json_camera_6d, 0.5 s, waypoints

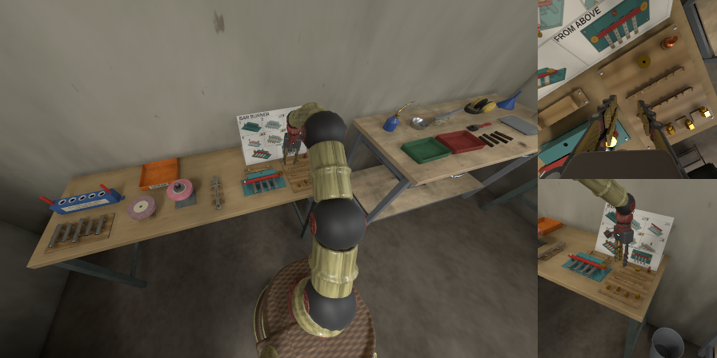R 126 -111 1065, 0 62 78, 98 15 -12, 39. Camera 841, 0 -62 -78
{"arm": {"position": [0.126, -0.111, 1.065], "rotation": [0.197, -0.767, 0.610, 0.980, 0.154, -0.123], "gripper": 0.039}}

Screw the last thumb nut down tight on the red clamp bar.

{"arm": {"position": [0.174, -0.150, 1.115], "rotation": [-0.684, -0.576, 0.449, 0.730, -0.540, 0.419], "gripper": 0.039}}
